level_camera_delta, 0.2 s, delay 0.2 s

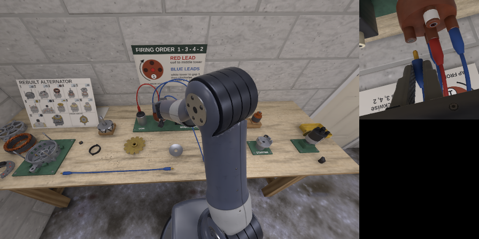R -88 492 588, -12 58 81, -99 0 -15, 13. Base. Head -2 46. Camera 663, 0 72 69, 100 0 0

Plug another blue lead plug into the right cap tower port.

R501503503500500500487 B500500500
